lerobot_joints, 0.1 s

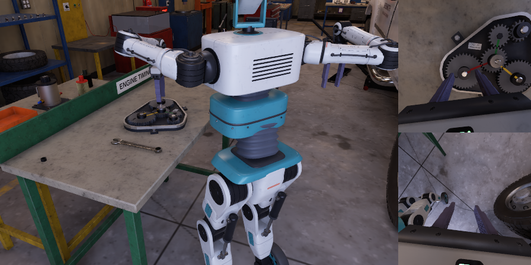R joints 91 140 -80 124 -85 99 3, 103 -554 138, 0 0 -100, -32 -95 0, 60. L joints 100 23 -110 73 -77 77 -80, 555 144 68, 1 0 -100, -79 61 0, 64. Torso joints 383. Base. Camera -743 661 605, 76 -44 -47, -50 -87 -1
{"right_j1.pos": 91.3, "right_j2.pos": 140.3, "right_j3.pos": -80.0, "right_j4.pos": 124.2, "right_j5.pos": -84.8, "right_j6.pos": 99.5, "right_j7.pos": 3.0, "right_grip.pos": 47, "left_j1.pos": 99.7, "left_j2.pos": 23.0, "left_j3.pos": -110.5, "left_j4.pos": 73.4, "left_j5.pos": -76.8, "left_j6.pos": 76.8, "left_j7.pos": -80.4, "left_grip.pos": 50, "t1.pos": 382.9, "forward.pos": 0.0, "left.pos": 0.0, "turn_left.pos": 0.0}

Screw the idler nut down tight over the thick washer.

{"right_j1.pos": 91.3, "right_j2.pos": 140.3, "right_j3.pos": -79.9, "right_j4.pos": 124.2, "right_j5.pos": -84.7, "right_j6.pos": 99.5, "right_j7.pos": 3.1, "right_grip.pos": 47, "left_j1.pos": 103.7, "left_j2.pos": 26.8, "left_j3.pos": -109.4, "left_j4.pos": 76.9, "left_j5.pos": -75.3, "left_j6.pos": 80.2, "left_j7.pos": -76.7, "left_grip.pos": 50, "t1.pos": 382.8, "forward.pos": 0.0, "left.pos": 0.0, "turn_left.pos": 0.0}
